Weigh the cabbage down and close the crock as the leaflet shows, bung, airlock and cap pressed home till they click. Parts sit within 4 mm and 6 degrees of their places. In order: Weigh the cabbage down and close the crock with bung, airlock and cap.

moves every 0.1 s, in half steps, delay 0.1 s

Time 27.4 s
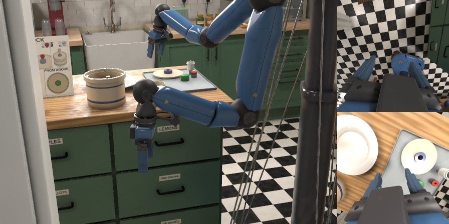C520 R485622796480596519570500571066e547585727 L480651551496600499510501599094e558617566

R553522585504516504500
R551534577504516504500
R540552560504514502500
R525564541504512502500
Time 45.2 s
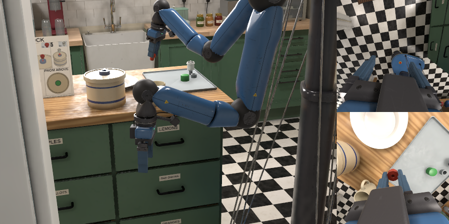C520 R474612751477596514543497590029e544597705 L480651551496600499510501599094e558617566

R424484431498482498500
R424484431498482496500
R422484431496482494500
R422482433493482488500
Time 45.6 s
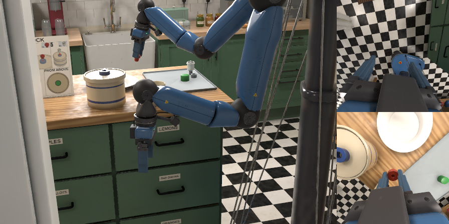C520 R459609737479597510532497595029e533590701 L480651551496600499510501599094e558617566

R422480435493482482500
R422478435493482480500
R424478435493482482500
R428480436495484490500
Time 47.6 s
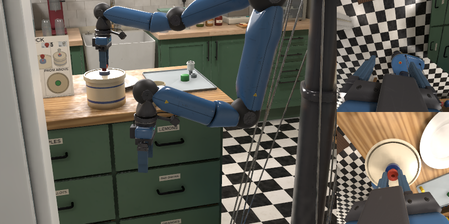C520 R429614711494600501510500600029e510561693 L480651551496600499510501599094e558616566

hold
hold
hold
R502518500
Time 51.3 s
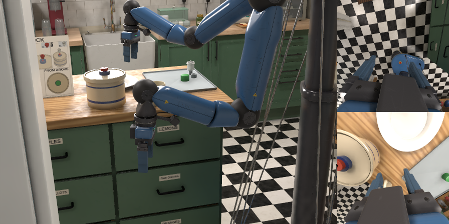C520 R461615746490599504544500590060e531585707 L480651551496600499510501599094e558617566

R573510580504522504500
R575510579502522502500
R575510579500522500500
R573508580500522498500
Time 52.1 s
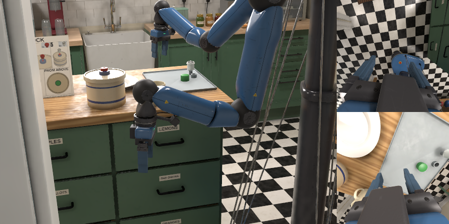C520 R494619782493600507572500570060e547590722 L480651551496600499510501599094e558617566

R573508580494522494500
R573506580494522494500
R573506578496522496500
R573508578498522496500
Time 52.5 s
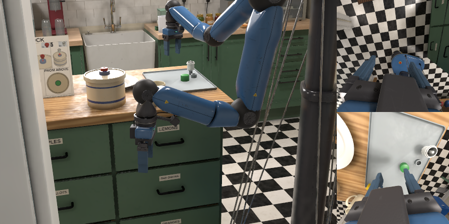C520 R508621798497600503581501558060e553585732 L480651551496600499510501599094e558617566

R575508579500522498500
R573510578500522500500
R569518572500520500500
R558524565502516500500
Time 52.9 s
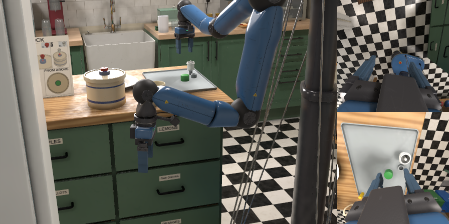C520 R525625817498600502590501543060e559577742 L480651551496600499510501599094e558617566

R537530542502510500500
R515528517
R504518504
hold
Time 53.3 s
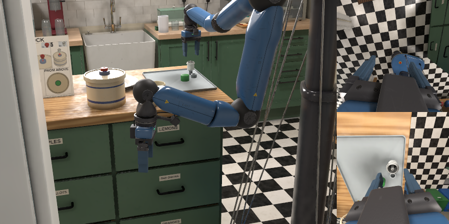C520 R529629821498600503592500540060e561574746 L480651551496600499510501599094e558617566

hold
hold
R498518500
R496538500500502500500
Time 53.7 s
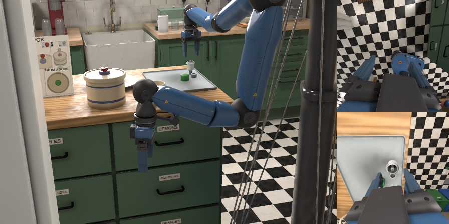C520 R529632821498600503592500540060e561574745 L480651551496600499510501599094e558617566

R496548500
R498546502
R500534500
R502520500500500500460
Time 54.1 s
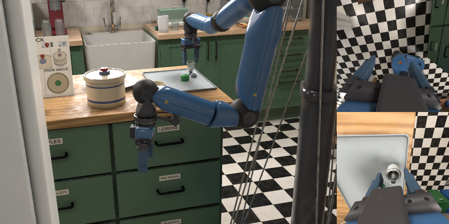C520 R528641821499600503592500539060e561573746 L480651551496600499510501599094e558617566

R502512500500500500460
R500504500500500500460
hold
R500500500500500500460
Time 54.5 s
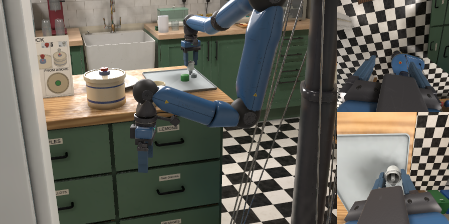C520 R528642821499600503592500539044e560572747 L480651551496600499510501599094e558617566

R500500500500500500490
R500500500500500500490
R500500500500500500490
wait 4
R500486500
R500472500
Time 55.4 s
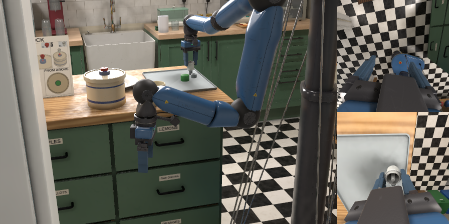C520 R528641821499600503592500539043e561572746 L480651551496600499510501599094e558617566

R500450500
R498430496500498500500
R493412488500496500500
R483404479500492500500
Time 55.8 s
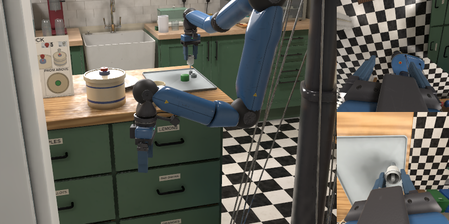C520 R527627820498600504591500541043e561574745 L480651551496600499510501599094e558617566

R463418460500488500500
R446440441500484500500
R435464428502482500500
R429478420504480502500
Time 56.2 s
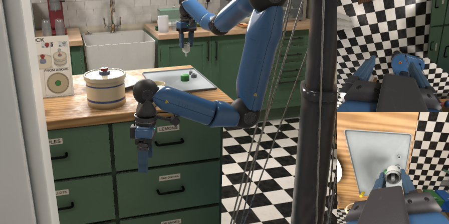C520 R517613808498600505586500551043e556579739 L480651551496600499510501599094e558617566

R433488418513480509500
R441490420521482515500
R445490419523484517500
R443488417521482517500
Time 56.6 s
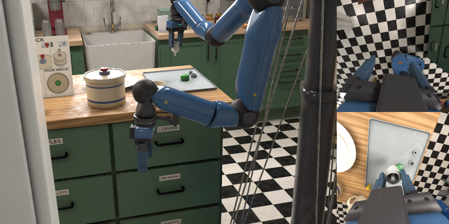C520 R504610790487598518579499562043e553592725 L480651551496600499510501599094e558617566

R439488418515480515500
R433488420509480509500
R429488422504482506500
R429488422502482504500
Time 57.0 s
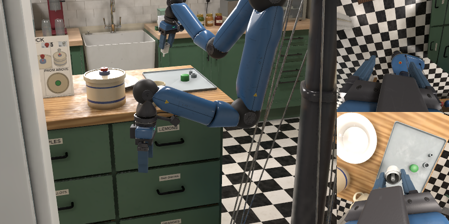C520 R491607774477594523570499572043e551598714 L480651551496600499510501599094e558617566

R431486422500480502500
R431484422500480502500
R429484424500480502500
R429486424500480502500
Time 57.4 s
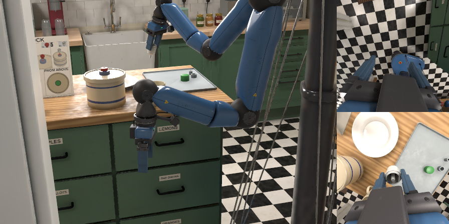C520 R474604755472594520557500582043e544596707 L480651551496600499510501599094e558617566

R429486424498480500500
R427484424498480496500
R423480429493482490500
R422482435491482483500
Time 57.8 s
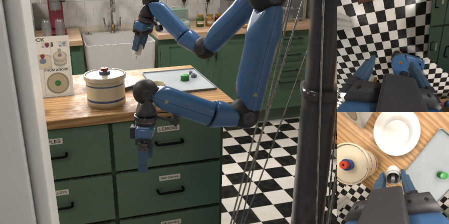C520 R458601738473595514544500590043e533590702 L480651551496600499510501599094e558617566

R424488445488484475500
R427490448488484473500
R432478442488484475500
R438468432493484480500
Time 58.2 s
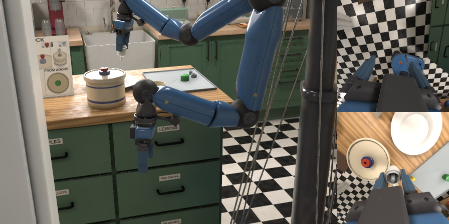C520 R443599727489599504534500594043e516570700 L480651551496600499510501599094e558617566

R440470430497484490500
R444480435498486496500
R461496456498490500500
R479510477
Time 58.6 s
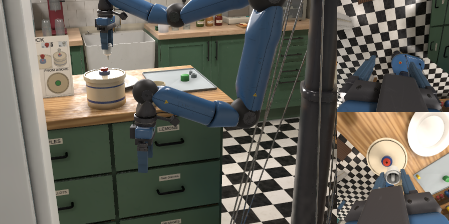C520 R431593713498600501523500597043e507554694 L480651551496600499510501599094e558617566

R492516493500498502500
R496512500
R500506502
hold
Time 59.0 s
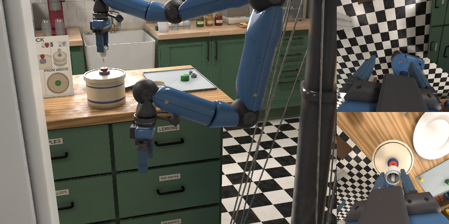C520 R429596711497600501522500598043e507554693 L480651551496600499510501599094e558617566

hold
R502512500
R502524500
R500526500
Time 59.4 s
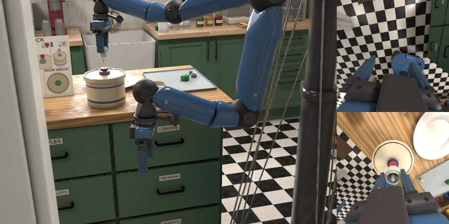C520 R429598711497600501522500598043e508555693 L480651551496600499510501599094e558617566

R500522500
R500518500
R502514500
R502506500
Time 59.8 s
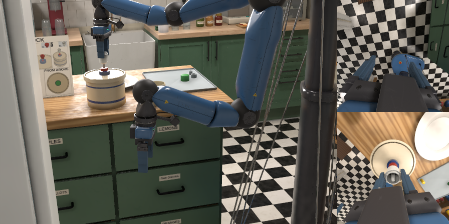C520 R429603711497600501522500598043e508557693 L480651551496600499510501599094e558617566

hold
hold
R500510500
R500522500
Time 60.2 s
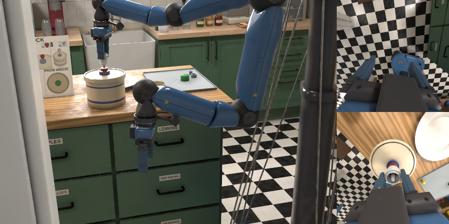C520 R429604711496600501522500598043e508557693 L480651551496600499510501599094e558617566

R500526500
R500522500
R502524500
R502530500
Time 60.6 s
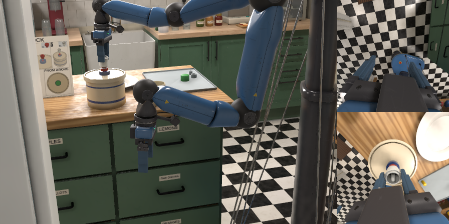C520 R429607711495600501522500598043e509558693 L481651551496600499510501599094e558616566

R500532500
R500534500
hold
hold
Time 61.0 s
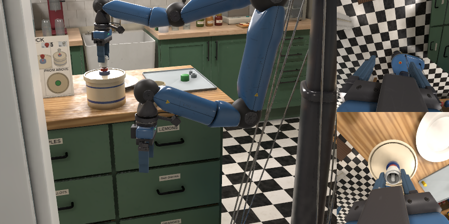C520 R429607711495600501522500598044e509558693 L481651550496600499510501599094e558616566

hold
R502518500
R502506500
R502498500
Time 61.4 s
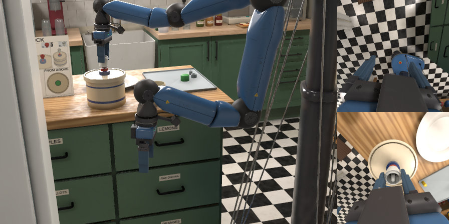C520 R429607711496600501522500598043e509558693 L480651551496600499510501599094e558617566

R502492500
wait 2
R502494500
R500498500500500500512
hold
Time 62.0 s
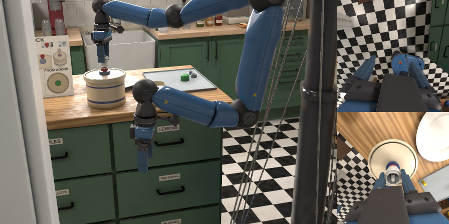C520 R429607711496600501522500598043e509558693 L480651551496600499510501599094e558617566

R500500500
hold
hold
hold
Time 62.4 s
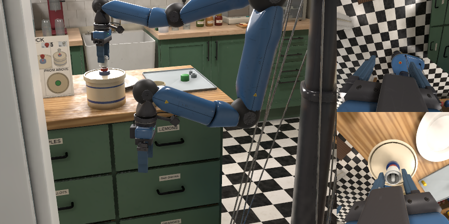C520 R429607711496600501522500598055e508557693 L480651551496600499510501599094e558617566

hold
hold
R502480500
R502458500
R506444502500502502500
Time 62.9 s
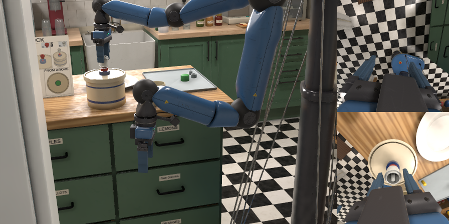C520 R429604711496600501522500598055e508557693 L480651551496600499510501599094e558617566

R514442505500504504485
R527462512503506510500
R537486520505506518500
R546506525507506524500
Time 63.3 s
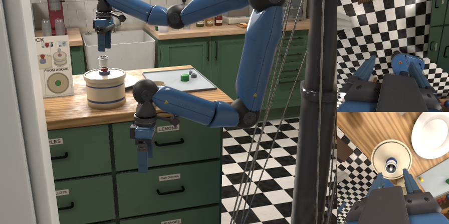C520 R434594713488599503526500597055e513567694 L480651551496600499510501599094e558617566

R552516527508508530500
R564524532508510528500
R581532539507512520500
R587538545505512512500
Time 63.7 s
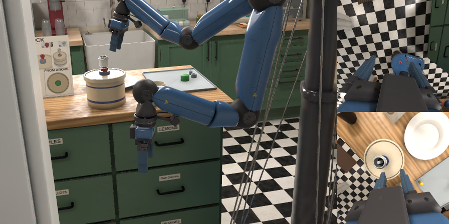C520 R445598720470595509531500595040e529589695 L480651551496600499510501599094e558617566

R587542547502514504500
R587546547500514500500
R585552543500514498500
R583556541500514496500
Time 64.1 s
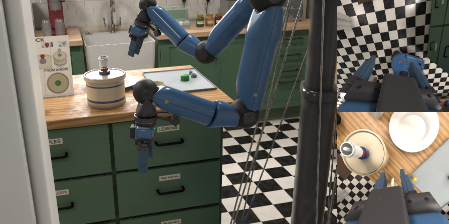C520 R465607730468594514541501591040e544601696 L480651551496600499510501599094e558617566

R581556541498512494500
R577560539495512490500
R570570536495514488500
R556578531493514484500
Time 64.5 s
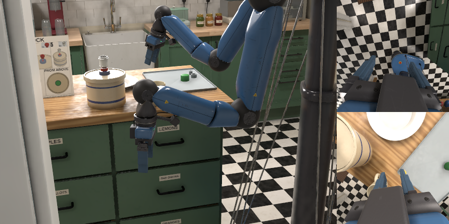C520 R484623740476596514551500586040e556608696 L480651551496600499510501599094e558617566

R539582522487512481500
R523566511485508477500
R510542503487502477500
R502524502489500483500
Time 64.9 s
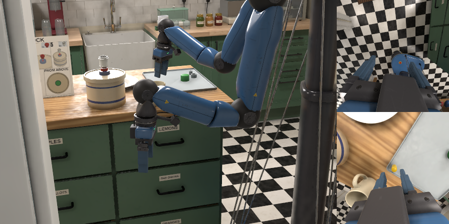C520 R489637743492600505556500583040e556607698 L480651551496600499510501599094e558617566

R500514500493500490500
R502506500496500496500
hold
hold
